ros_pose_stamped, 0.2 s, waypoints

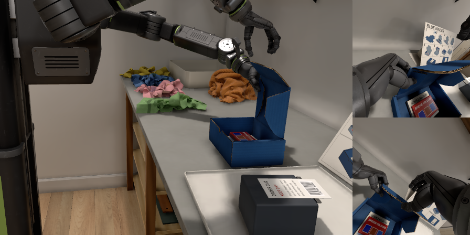R 571 33 289, 17 -1 -99, 98 -4 17, 43, tips 13 11 105, 18 67 105, 3 67 105, -10 68 102, -23 70 92. L 608 77 171, -22 -82 -53, -98 18 12, 1, tips 10 -31 104, 17 -45 104, 4 -45 103, -10 -45 101, -23 -44 92. Base. Camera 120 -913 390, 21 94 -28, 98 -21 3
right_pose: {position: {x: 0.5709, y: 0.0328, z: 0.2889}, orientation: {x: 0.718, y: 0.691, z: 0.057, w: 0.063}}
right_gripper: {position: 0.0432}
right_thumb: {thumb_x: 0.0128, thumb_y: 0.0114, thumb_z: 0.1046}
right_index: {index_x: 0.0176, index_y: 0.0672, index_z: 0.1053}
right_middle: {middle_x: 0.0031, middle_y: 0.0673, middle_z: 0.1052}
right_ring: {ring_x: -0.0102, ring_y: 0.0682, ring_z: 0.1018}
right_little: {little_x: -0.0235, little_y: 0.0699, little_z: 0.0916}
left_pose: {position: {x: 0.6079, y: 0.0766, z: 0.1706}, orientation: {x: 0.581, y: -0.652, z: 0.269, w: 0.407}}
left_gripper: {position: 0.0009}
left_thumb: {thumb_x: 0.0097, thumb_y: -0.0313, thumb_z: 0.1038}
left_index: {index_x: 0.0172, index_y: -0.0446, index_z: 0.1043}
left_middle: {middle_x: 0.0040, middle_y: -0.0451, middle_z: 0.1034}
left_ring: {ring_x: -0.0105, ring_y: -0.0451, ring_z: 0.1011}
left_little: {little_x: -0.0228, little_y: -0.0443, little_z: 0.0921}
base: {forward: 0.0000, left: 0.0000, turn_left: 0.000}

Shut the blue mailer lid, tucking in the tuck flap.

right_pose: {position: {x: 0.5875, y: 0.0313, z: 0.2890}, orientation: {x: 0.718, y: 0.690, z: 0.061, w: 0.062}}
right_gripper: {position: 0.0435}
right_thumb: {thumb_x: 0.0129, thumb_y: 0.0115, thumb_z: 0.1046}
right_ring: {ring_x: -0.0102, ring_y: 0.0684, ring_z: 0.1019}
right_little: {little_x: -0.0236, little_y: 0.0699, little_z: 0.0916}
left_pose: {position: {x: 0.6084, y: 0.0764, z: 0.1697}, orientation: {x: 0.581, y: -0.652, z: 0.267, w: 0.407}}
left_gripper: {position: 0.0000}
left_thumb: {thumb_x: 0.0128, thumb_y: -0.0583, thumb_z: 0.0907}
left_index: {index_x: 0.0165, index_y: -0.0297, index_z: 0.0973}
left_middle: {middle_x: 0.0040, middle_y: -0.0371, middle_z: 0.0984}
left_ring: {ring_x: -0.0095, ring_y: -0.0423, ring_z: 0.1000}
left_little: {little_x: -0.0236, little_y: -0.0448, little_z: 0.0921}
